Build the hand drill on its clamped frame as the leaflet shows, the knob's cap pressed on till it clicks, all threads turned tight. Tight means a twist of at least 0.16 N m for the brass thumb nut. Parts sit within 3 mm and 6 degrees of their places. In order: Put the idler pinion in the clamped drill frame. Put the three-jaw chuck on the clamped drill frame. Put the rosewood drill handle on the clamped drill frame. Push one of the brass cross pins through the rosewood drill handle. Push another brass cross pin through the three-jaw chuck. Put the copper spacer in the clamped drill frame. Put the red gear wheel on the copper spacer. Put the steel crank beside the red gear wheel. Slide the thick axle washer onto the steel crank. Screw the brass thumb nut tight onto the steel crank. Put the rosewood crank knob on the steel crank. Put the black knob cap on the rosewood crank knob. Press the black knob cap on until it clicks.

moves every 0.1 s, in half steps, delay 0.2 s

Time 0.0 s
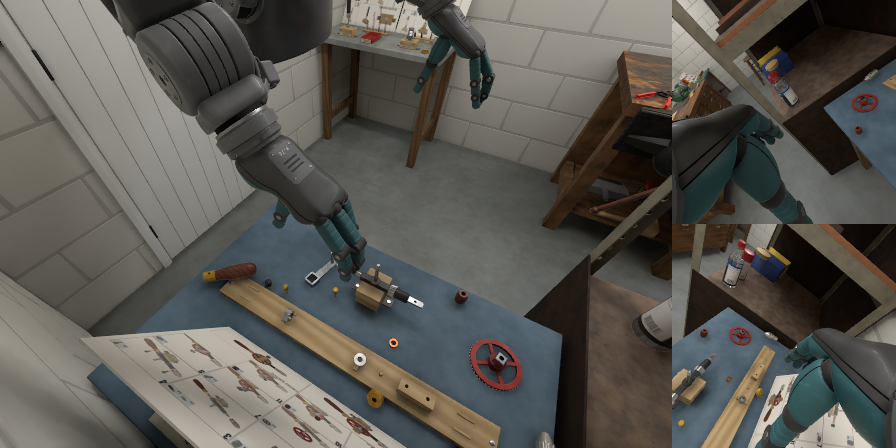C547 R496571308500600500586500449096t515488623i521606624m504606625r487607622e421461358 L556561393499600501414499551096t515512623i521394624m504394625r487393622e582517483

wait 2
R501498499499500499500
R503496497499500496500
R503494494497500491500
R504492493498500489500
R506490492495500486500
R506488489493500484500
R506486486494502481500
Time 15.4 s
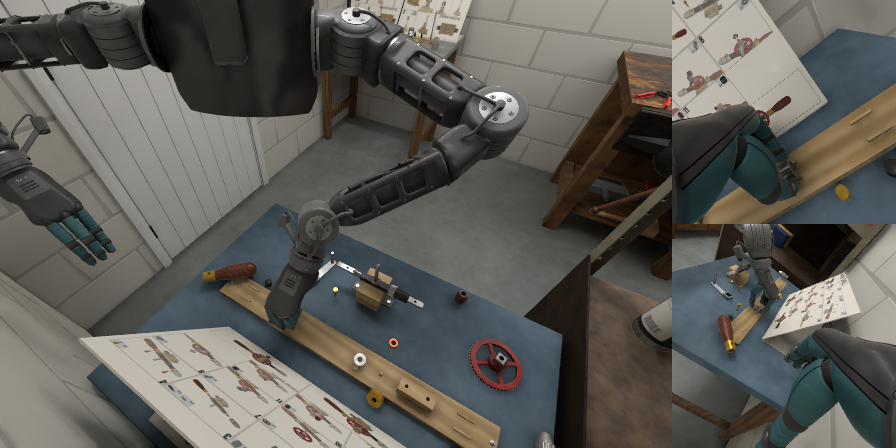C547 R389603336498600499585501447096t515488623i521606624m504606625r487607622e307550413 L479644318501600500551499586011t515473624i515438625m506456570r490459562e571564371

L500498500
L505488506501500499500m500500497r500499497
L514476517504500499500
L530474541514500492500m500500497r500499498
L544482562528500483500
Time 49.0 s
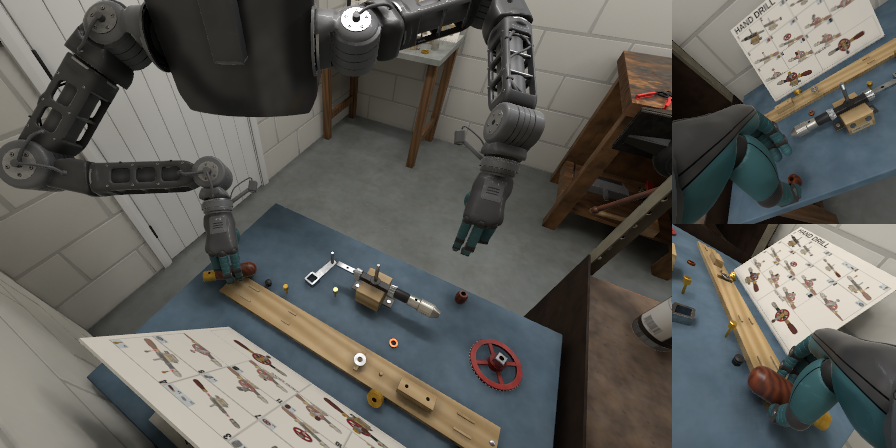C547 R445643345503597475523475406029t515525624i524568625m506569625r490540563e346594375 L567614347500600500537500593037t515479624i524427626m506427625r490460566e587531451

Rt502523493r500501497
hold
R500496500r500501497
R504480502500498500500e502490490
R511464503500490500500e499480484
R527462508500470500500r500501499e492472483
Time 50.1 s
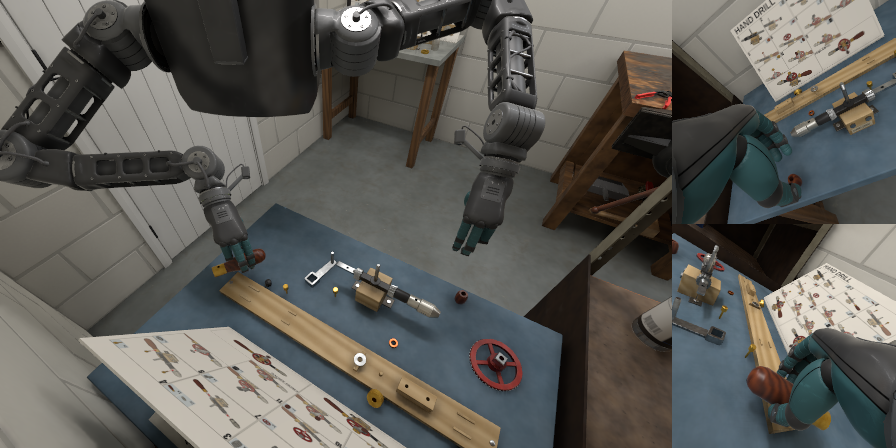C547 R453635347511597478555475420028t515525624i524568625m507568625r490542556e342584370 L567614347500600500537500593037t515479624i524427626m506427625r490460566e587531451

R527496508501436499500e492436474
R527496508501436499500
R527496508501434499500
R528496509501434499500
R527496508501438499500
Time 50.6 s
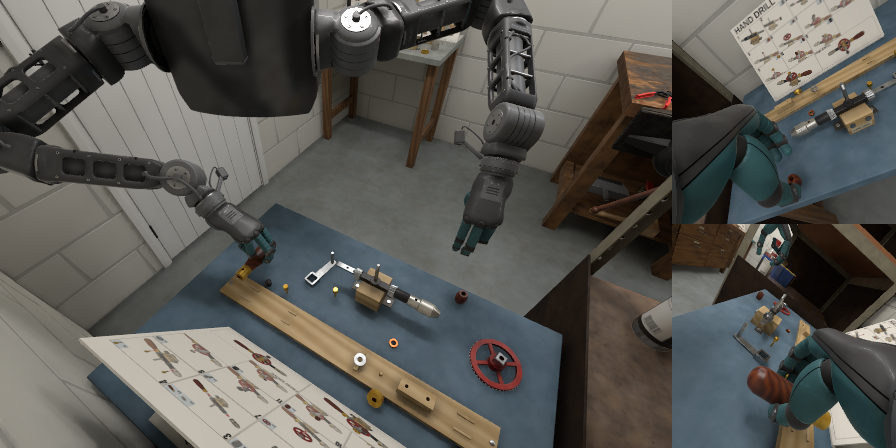C547 R460634351520597487588476458028t515525624i524568625m507568625r490542556e340571365 L567614347500600500537500593037t515479624i524427626m506427625r490460566e587531451

R525496507501444499500
R525496504501446499500
R525498501500444500500e669350474
R524498502501440501500e652406493
R524502511503438503500e619460499
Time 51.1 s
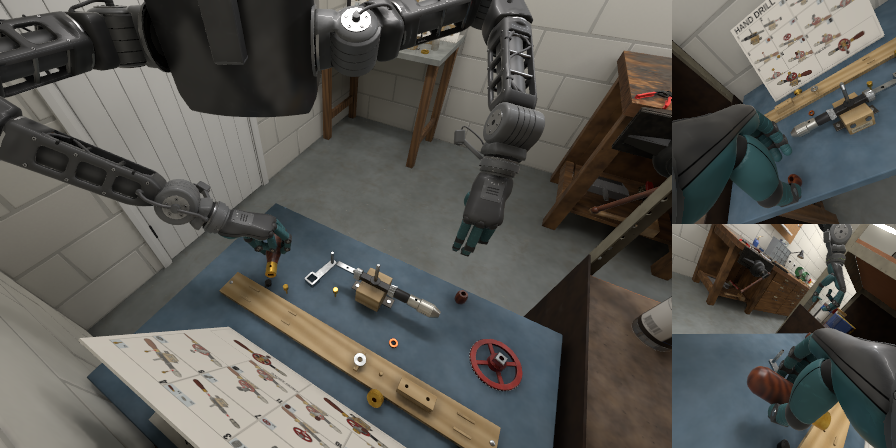C547 R467634354525597501596475510028t515525624i524568625m507568625r490542556e363536351 L567614347500600500537500593037t515479624i524427626m506427625r490460566e587531451

R528502512501436501500e593496498
R535500511501434501500e575522496
R541502511501436501500e568542494
R548506510501436501500e570558495
R551512507500446500500e562568497
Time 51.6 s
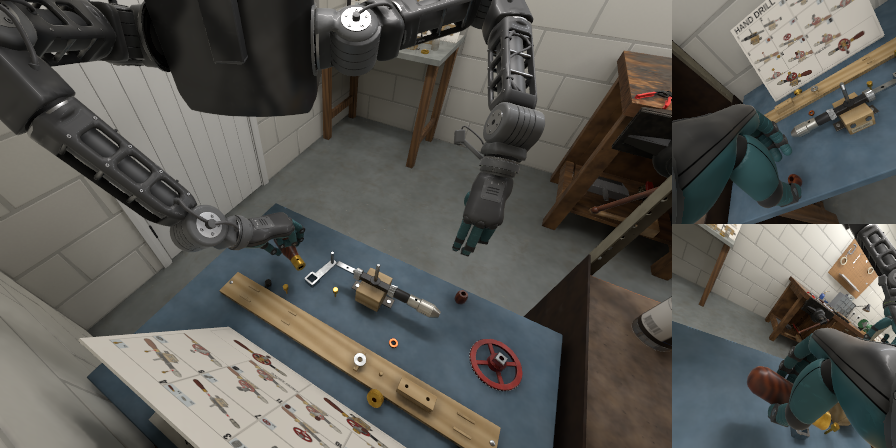C547 R475634356520597514576475559028t515525624i524568625m507568625r490542556e393526349 L567614347500600500537500593037t515479624i524427626m506427625r490460566e587531451

R547520500500468500500e545566499
R531520495500486500500e530550500
R514512495e508526500
Re503506500
hold
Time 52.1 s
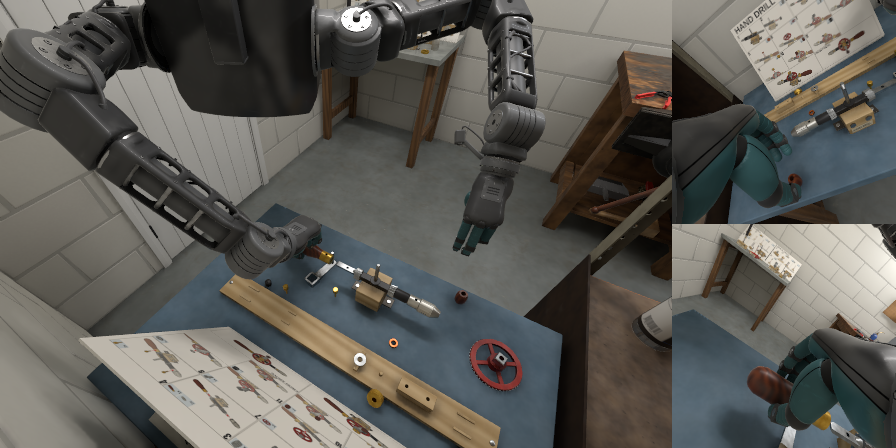C547 R486637357513597522549475584028t515525624i524568625m507568625r490542556e406541349 L567614347500600500537500593037t515479624i524427626m506427625r490460566e587531451

hold
R501500501499504499500
R501502501496506498500e485504495
R504502499
R507500496e494516497
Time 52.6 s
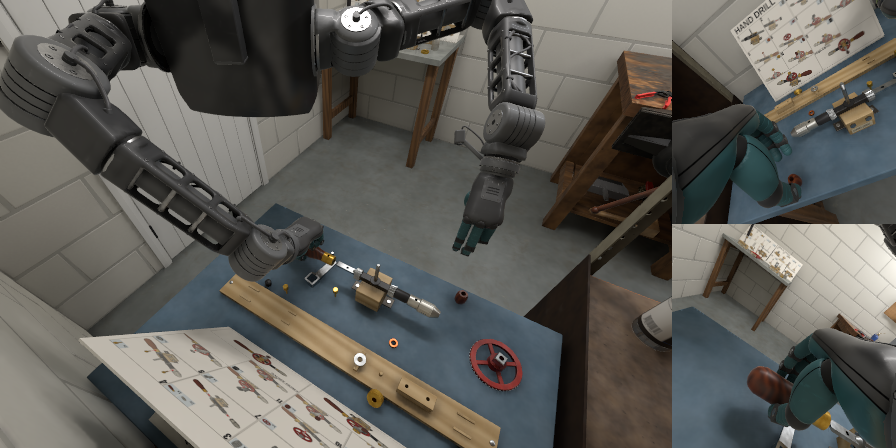C547 R486638357513597521549475583028t515525624i524568625m507568625r490542556e407542349 L567613347500600500537500593037t515479624i524427626m506427625r490460566e587531451

R510498493e496516498
R509500495e499516499
R509500495e500512500
R509500495e500512500
hold
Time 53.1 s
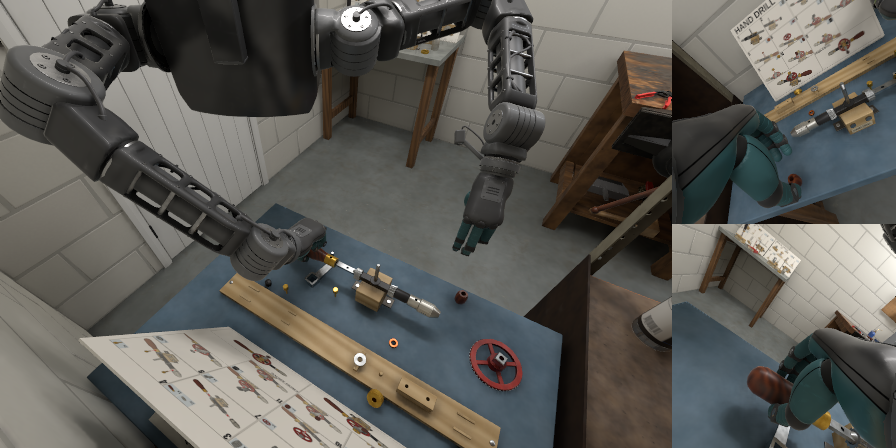C547 R488638356514597519550476583028t515525624i524568625m507568625r490542556e405545348 L567613347500600500537500593037t515479624i524427626m506427625r490460566e587531451

hold
hold
R510500493e503512500
R522498488e507526502 Le500504503
R527498485t504523493r500501499e508534503
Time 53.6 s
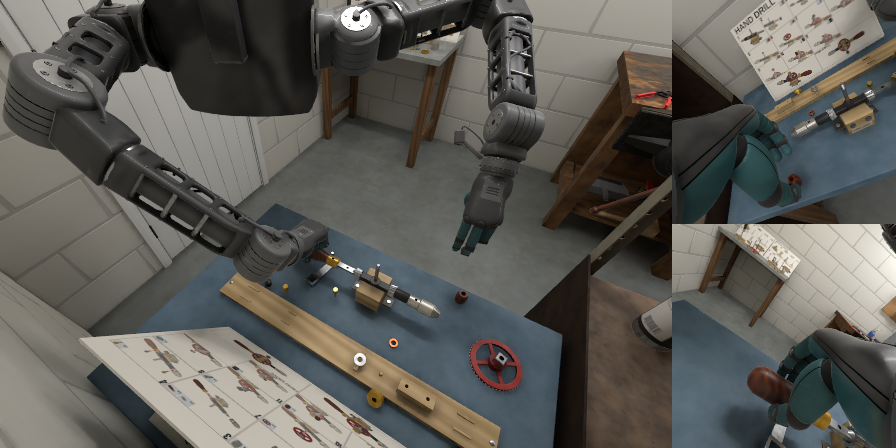C547 R489638355514597519550476583028t515525624i524568625m507568625r490542556e405547348 L567614347500600500537500593037t515479624i524427626m506427625r490460566e587531451

R528498483499500499500e513528505
R525500485e515526505
R522500488e515524505
R516500491e510518505
R509500492e506512503
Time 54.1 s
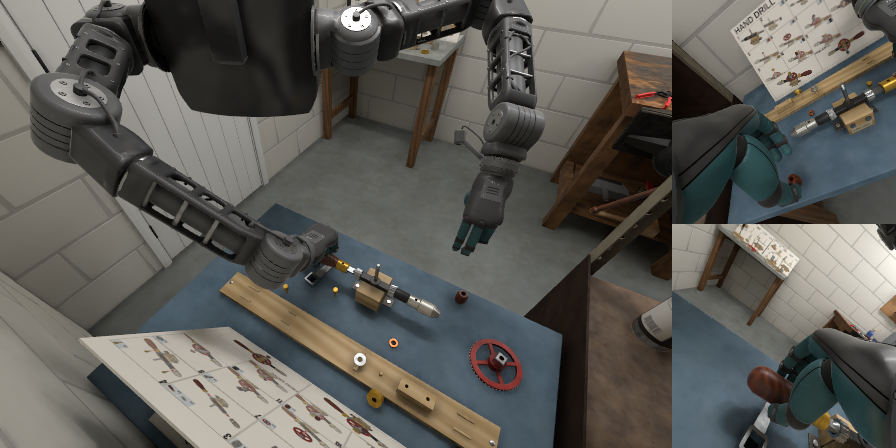C547 R496638351515597519550476583028t516525624i524568625m507568625r490543555e408555349 L567614347500600500537500593037t515479624i524427626m506427625r490460566e587532451

R504500496
hold
hold
hold
Rt501512497i499494498m499494498
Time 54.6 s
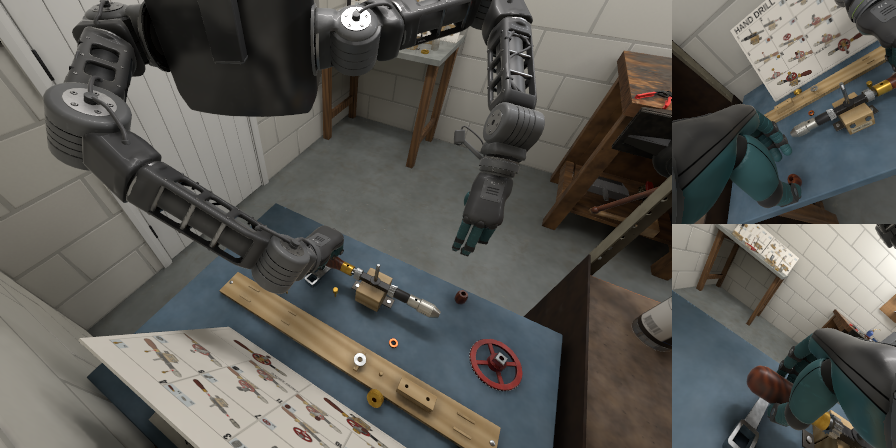C547 R498638350515597519550476583028t516525624i524568625m507568625r490543555e409556350 L567614347500600500537500593037t515479624i524427626m506427625r490460566e587532451

Rt499500500i500499500m500499500
Rt500498500i500502500m500502500
Rt500496500i500504500m500504500
Rt500495500i500507500m500506500r500499503
Rt499495500m500505500r500499505
Rt499498500i499503500r500499505
Rr500499505
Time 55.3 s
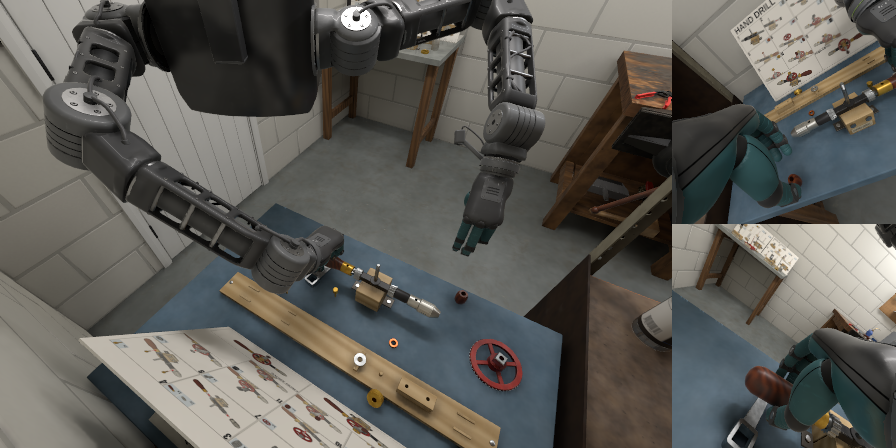C547 R498638350515597519550476583039t516519624i524574625m507574625r490543557e409556350 L567613347500600500537500593037t515479624i524427626m506427625r490460566e587532451

Rr500499505
Rr500499505
Rm499500500r500499503
hold
hold
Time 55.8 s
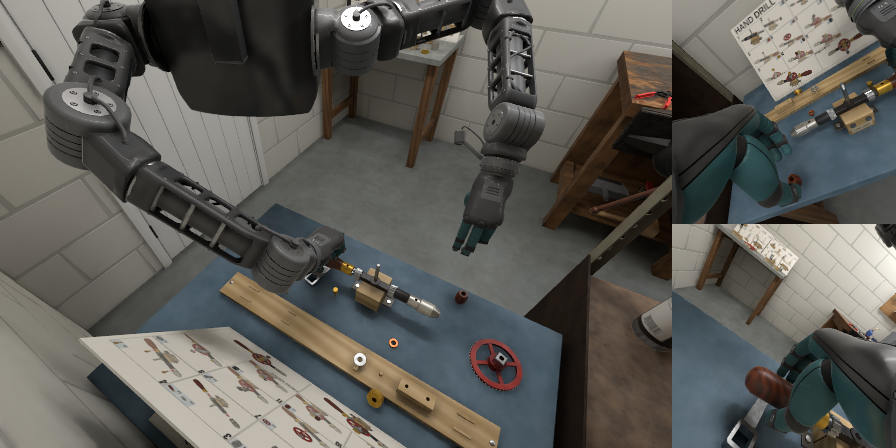C547 R498638350515597519550476583042t515518624i524576625m507576625r490541564e409556350 L567614347500600500537500593037t515479624i524427626m506427625r490460566e587532451

R497482497e489496497
R492464491e478492494
R474450478500504500500e454488488
R457446469499512501500e431488485
R436452458496528504500e399482485
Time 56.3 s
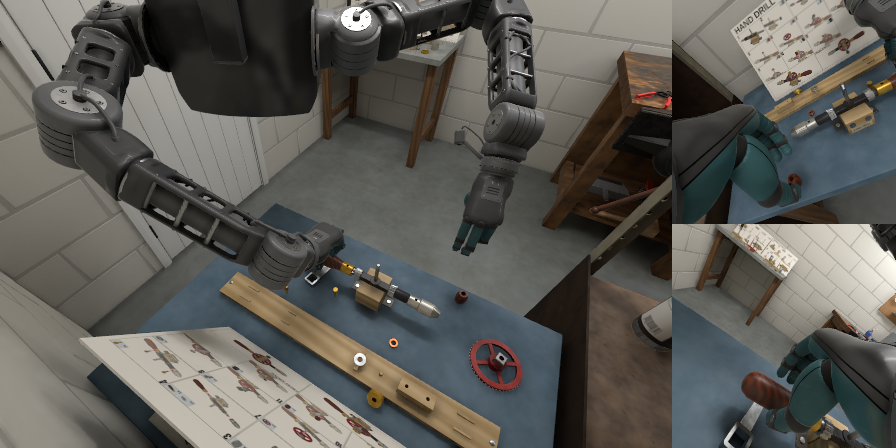C547 R496632348515597519551476583042t515518624i524576625m506576625r490540566e404555348 L567613347500600500537500593037t515479624i524427626m506427625r490460566e587532451

R424464453494542505500
R420474452494552508500
R427480456493556510500
R433482461494558511500
R436484464497560511500
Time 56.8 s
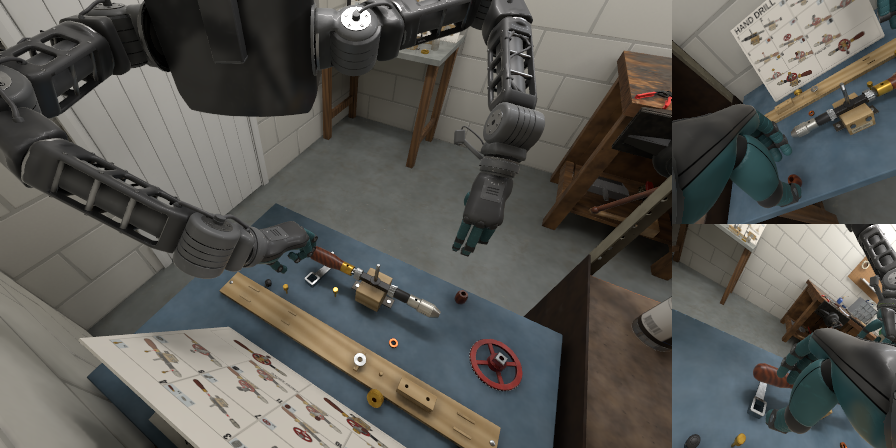C547 R478623336514599508579484559042t515518624i524576625m506576625r490540566e377545347 L567614347500600500537500593037t515479624i524427626m506427625r490460566e587532451

R436484461497560511500
R435484459497560511500
R431482458500560511500
R427480456501558513500
R424480453501548510500
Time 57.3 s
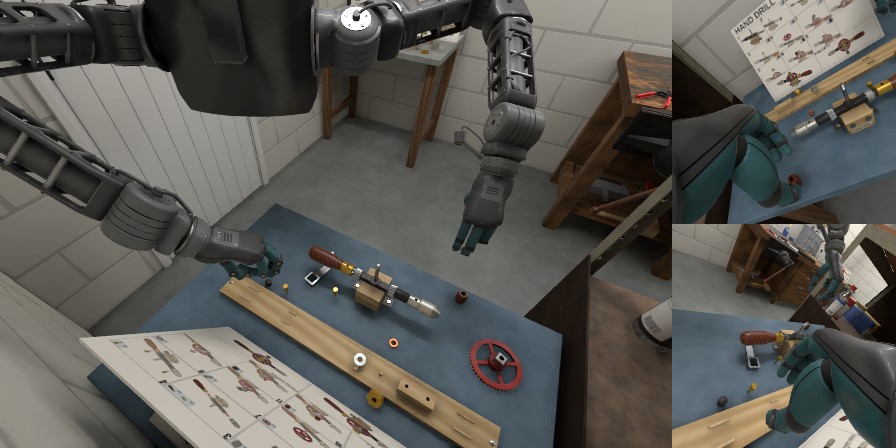C547 R462619327507600499599493515042t515518624i523576625m506576625r490540566e365529351 L567614347500600500537500593037t515479624i524427626m506427625r490460566e587532451

R428480455500536508500
R441486462500522506500
R457488474500510503500
R476494486501504501500
hold
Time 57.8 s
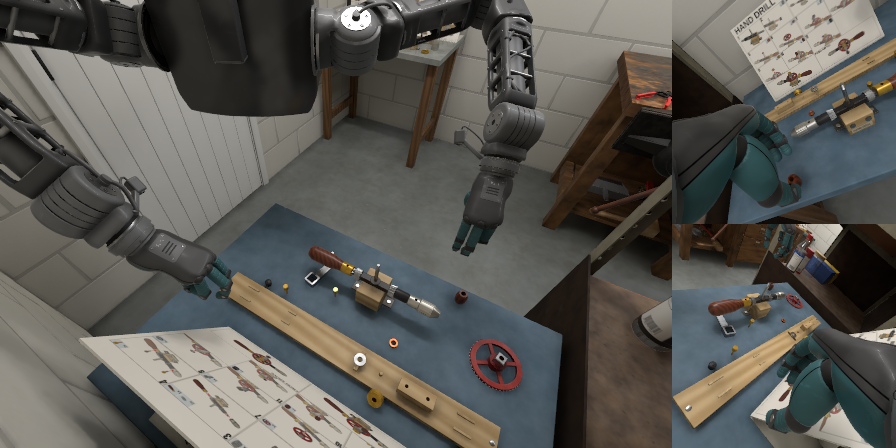C547 R443614315500600499598500481042t515518624i524576625m506576625r490540566e359514359 L567614347500600500537500593037t515479624i524427626m506427625r490460566e587532451

hold
hold
B500500501
B500500510
B500500527
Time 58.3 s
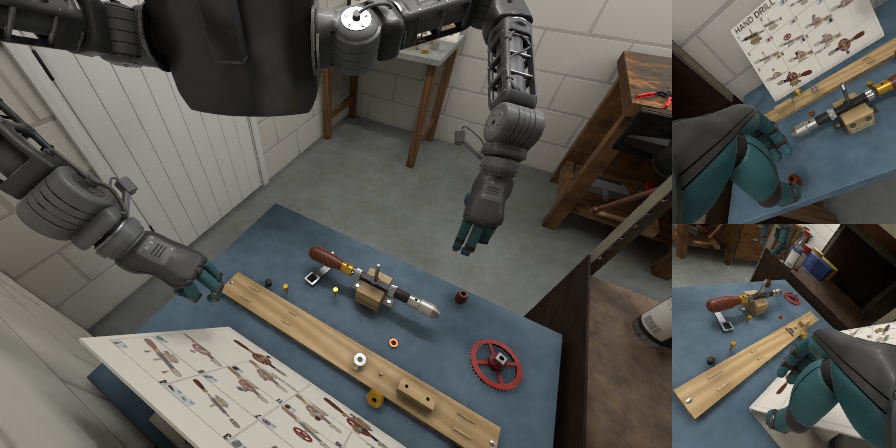C547 R442614315500600499598500480042t515518624i524576625m506576625r490540566e358513359 L567613347500600500537500593037t515479624i524427626m506427625r490460566e587532451

B500500545
B500500558
B500500563
B500500560
B500500549
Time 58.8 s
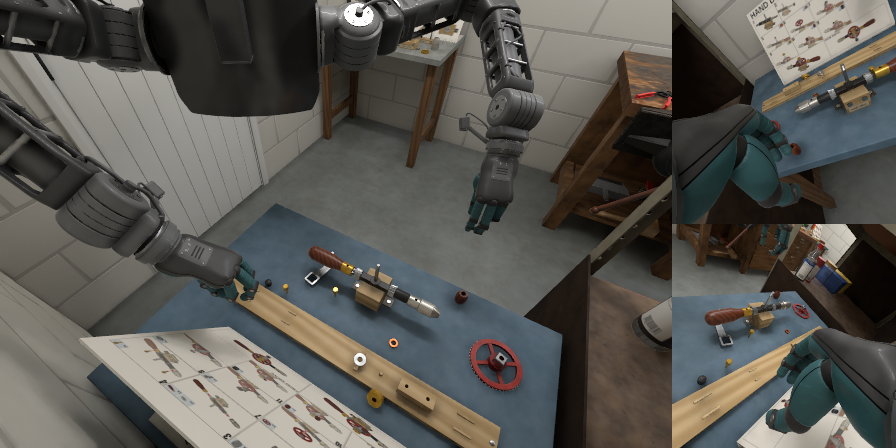C547 R462614315500600499600500496042t515518624i523576625m506576625r490540566e372513346 L580613367500600500521500598037t515479624i524427626m506427625r490460566e583532473

B500500533
hold
hold
hold
hold
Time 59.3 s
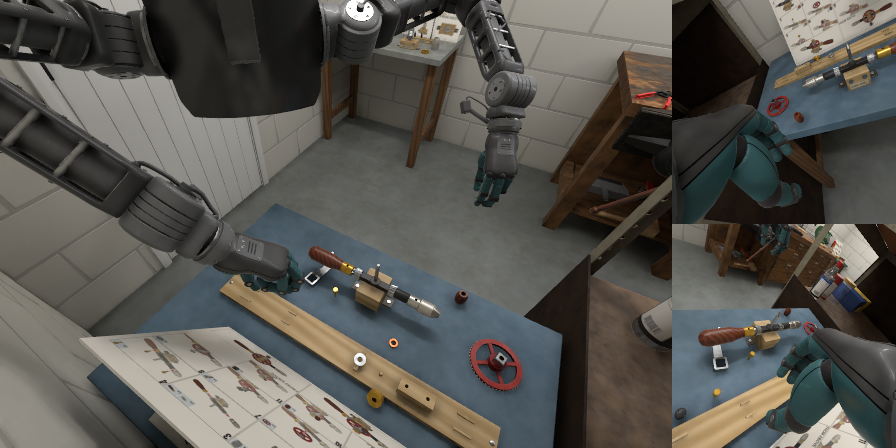C547 R474614317500600499600500506042t515518624i524576625m506576625r490540566e381513338 L586613380500600500511500599037t515479624i524427626m506427625r490460566e578532486

hold
R500500500 Li500499500
Lt500504501i500494501m499505497
Lt500514502i497483502m499520485
Lt500525500i494474499m499527468
Lt500527498i493475497m500523460
